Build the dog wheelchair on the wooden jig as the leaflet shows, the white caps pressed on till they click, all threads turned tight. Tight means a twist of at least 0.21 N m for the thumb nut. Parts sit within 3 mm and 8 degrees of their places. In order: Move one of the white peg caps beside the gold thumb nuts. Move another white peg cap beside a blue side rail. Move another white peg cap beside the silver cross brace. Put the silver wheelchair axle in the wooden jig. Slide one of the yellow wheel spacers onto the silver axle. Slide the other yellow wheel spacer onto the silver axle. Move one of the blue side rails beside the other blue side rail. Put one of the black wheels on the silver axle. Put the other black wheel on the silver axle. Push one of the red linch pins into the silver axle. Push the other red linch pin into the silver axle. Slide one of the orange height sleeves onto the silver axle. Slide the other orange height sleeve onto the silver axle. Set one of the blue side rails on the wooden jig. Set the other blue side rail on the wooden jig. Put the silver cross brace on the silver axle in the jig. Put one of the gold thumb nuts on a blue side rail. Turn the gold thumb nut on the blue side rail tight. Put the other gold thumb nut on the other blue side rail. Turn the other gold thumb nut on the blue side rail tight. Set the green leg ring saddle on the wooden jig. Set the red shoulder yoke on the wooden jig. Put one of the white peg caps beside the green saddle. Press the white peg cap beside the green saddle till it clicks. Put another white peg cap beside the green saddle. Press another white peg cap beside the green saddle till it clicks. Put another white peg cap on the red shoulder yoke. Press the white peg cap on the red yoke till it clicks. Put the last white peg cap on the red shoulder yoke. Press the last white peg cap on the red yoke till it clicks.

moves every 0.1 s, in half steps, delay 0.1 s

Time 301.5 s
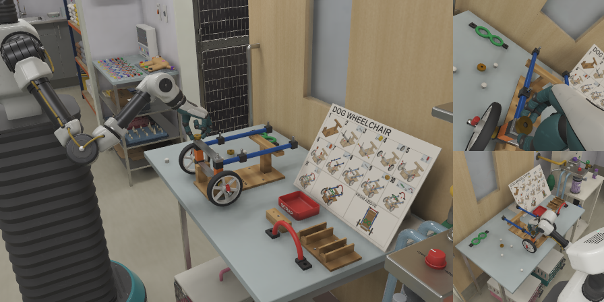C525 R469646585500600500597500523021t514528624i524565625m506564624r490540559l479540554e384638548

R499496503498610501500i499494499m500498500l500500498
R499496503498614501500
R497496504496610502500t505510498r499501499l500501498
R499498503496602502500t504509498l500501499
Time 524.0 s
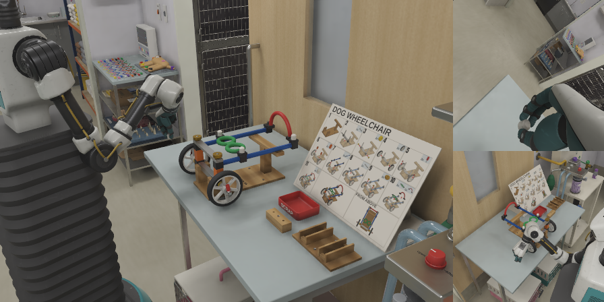C525 R442655623517598512449498586009t515535624i524559625m506558625r490542556l478542551e397647559

R582424495507538501500t500510497
R584438496507540501500t500509498
R586454495505540502500t500510497
R588466494505540502500
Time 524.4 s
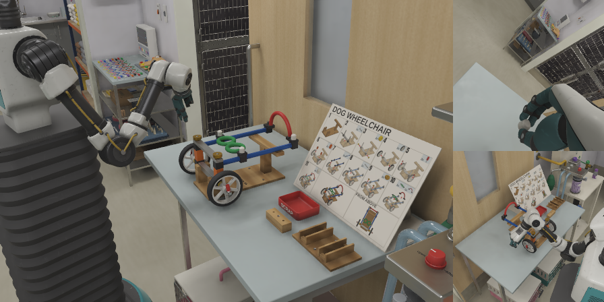C525 R459641621519598511474494596009t515535624i524559625m506558625r490542556l478542551e412641553

R589476496505540502500t501511496i499494498m500495498
R588482494504540503500t501513496i499493498m499494498
R588488494504540503500
R590494493504540503500
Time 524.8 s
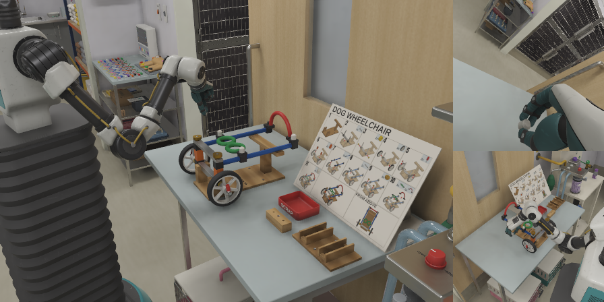C525 R475637620519598509498491600008t514535624i524559625m506558625r490542556l478542551e418637553

R590500495504540503500m500493497
R588504494504542503500i498492497
R588506494502542504500
R588508494503540505500
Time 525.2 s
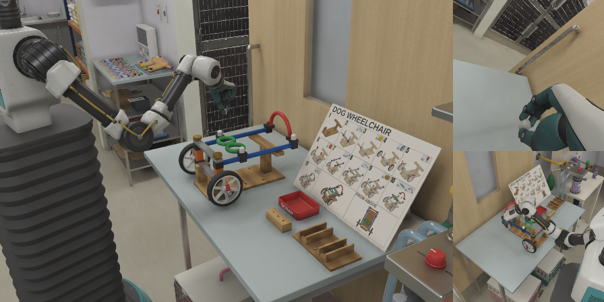C525 R496637619518598506530489595008t514536624i524559625m506558625r490542556l478542551e425631558

R589508496501540506500
R589510496501540506500
R587508496498540505500
R586508495496540506500
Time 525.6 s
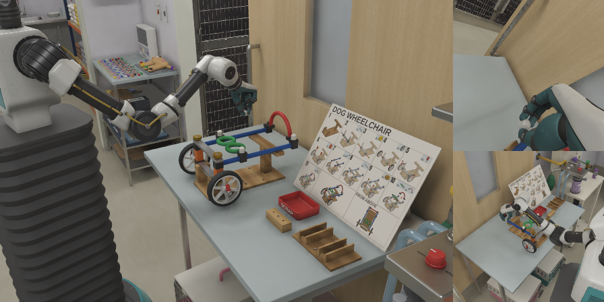C525 R513639618514599503553490584008t514535624i524559625m506558625r490542556l478542551e429625564

R576508497495536509500
R561508498494528510500
R538506500493520508500
R516504501492510506500
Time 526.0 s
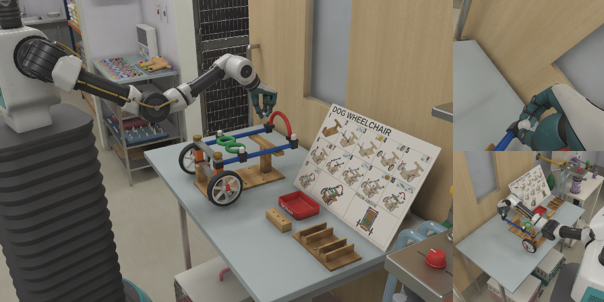C525 R529641616507600498572496569008t514535624i524559625m506558625r490542556l478542551e436612574

R501502502
R496498502496500502500t501509497i499495498m500496498r500501499
hold
hold
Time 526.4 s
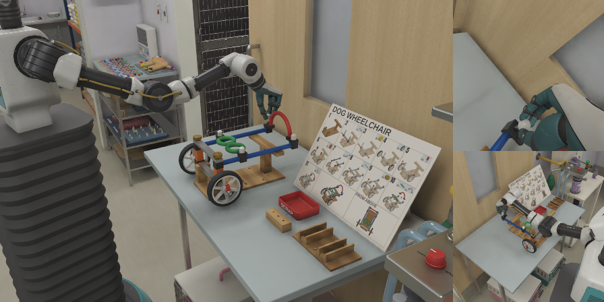C525 R531643616504600494576501566008t514535624i524559625m506558625r490543556l478542551e438607577

hold
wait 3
R495494498
hold
hold
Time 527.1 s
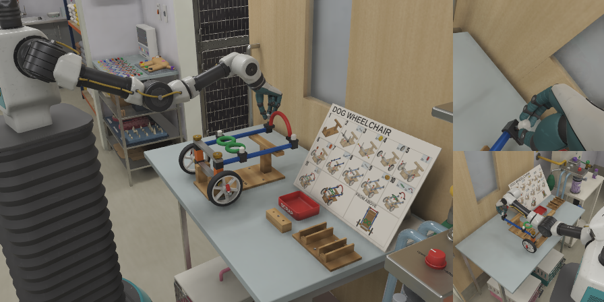C525 R531642616503600493575502566008t515535624i524559625m506558625r490543555l478542551e438607578

hold
R496498500503500496500
R495498498506500493500
R495506498506500493500
R496512500
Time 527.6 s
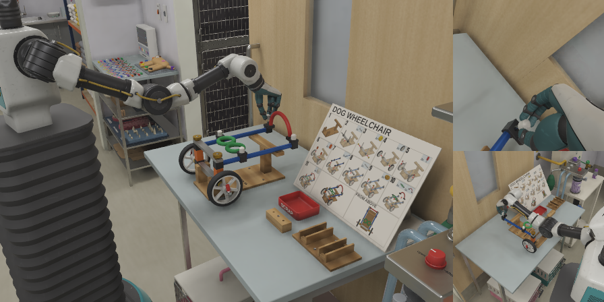C525 R531643616507600496575497566008t515535624i524559625m506558625r490543555l478542551e437610575

R496516502
R496512502
R496510502
R496508500
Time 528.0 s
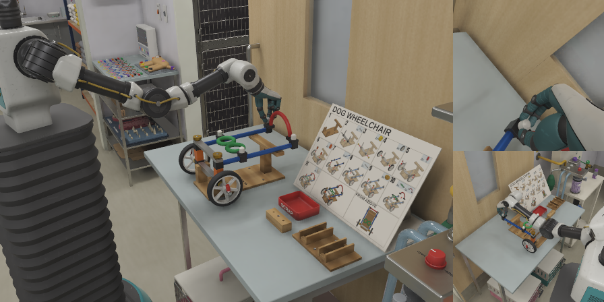C525 R531646616507600497575497566008t515535624i524559625m506558625r490543555l478542551e436611575

R496504500
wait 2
Rt500507498i499496499m500497499
Rt500502500i500499500m500499500
Rt500499500i500501500m500501500
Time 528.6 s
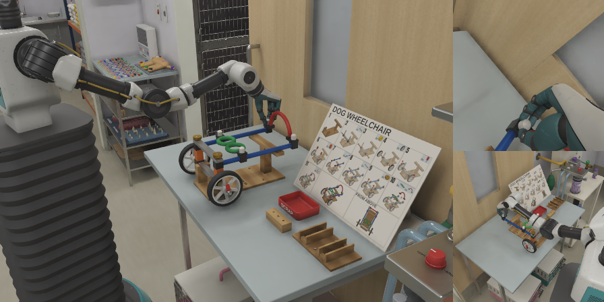C525 R531647616507600497575497566008t514535624i524559625m506558625r490543555l478542551e436612575

Rt500497500i500503500m500503500
Rt500495500i500504500m500505500
Rt500496500i500504500m500504500
Ri500502500m500503500r500499501l500499501
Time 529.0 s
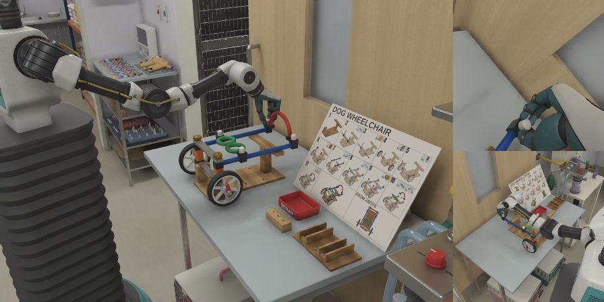C525 R531648616507600496575497566014t514532624i524562625m506561625r490543555l478542551e436612575

Ri500501500m500502500r500499502
R496492500t501499500r500499505l501498505
R496476500r500499504l501499504
R497462499r500499506l501498504
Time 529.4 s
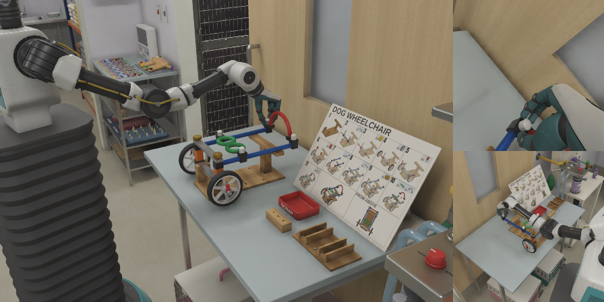C525 R531647616507600497575497566020t515529624i524564625m506564625r490542559l478540554e436612575

R497466499r500499505l500499505
Rr500499505
Rr500500502
Rt500505500i500495500m500495500r500500502
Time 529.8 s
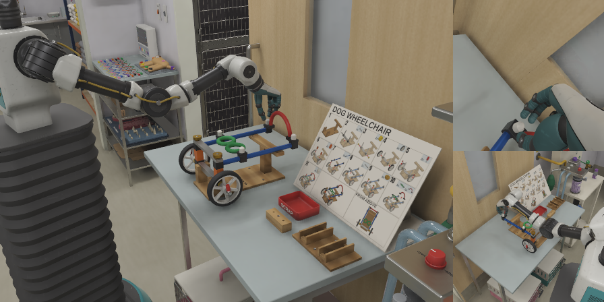C525 R531643616507600496575497566020t515529624i524564625m506565625r490540565l478539559e437611575

Rr500500501
Ri500495500m500495500
Rt500504500i500495500m500495500
Rt500504500i500495500m500495500
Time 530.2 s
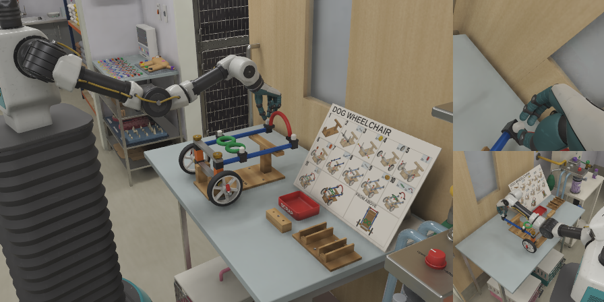C525 R531643616507600496575497566011t515534624i524559625m506559625r490540566l478539559e437611575

Rt500504500i500495500m500495500
Rt500504500i500494500m500495500
Rt500504500m500495500
Rt500504500
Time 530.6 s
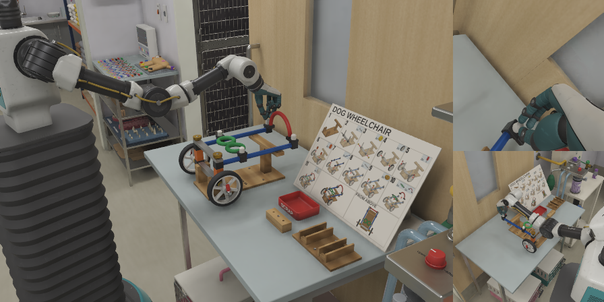C525 R531643616507600497575497566001t515538624i524554626m506554626r490540566l478539559e437611575

R496504500t500504500
R496512500t501509497i498494498m500495498r500500499l501500499
R496518500t502523490i496488495m499488494r500500497l501501498
R496524500t503527487i495484494m499487493l501500497
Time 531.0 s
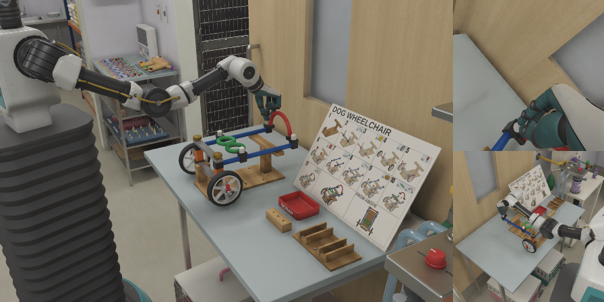C525 R531644616508600497575496566000t516542624i524551626m506549625r490540566l479539559e436611575

R496530500t502520491i497487495m499491495r500500497
R496536500t501514494i497491496m499495497r500500497l500500498
R498540501t501506498i496497499m500498499
R499540503t500503499i497498499m499500500r500501499l500501499
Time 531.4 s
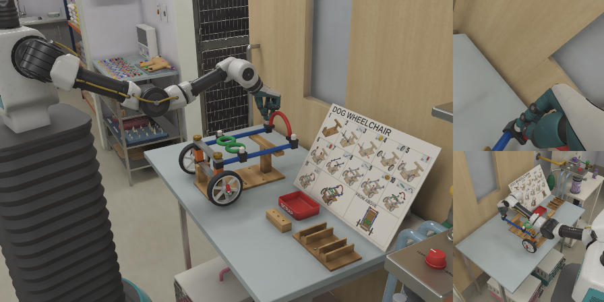C525 R531644616509600497575495565000t515545623i525548625m506547623r490540562l479539556e436611575

R500540500l500501500
Rr500500501l500500501
hold
R500538500
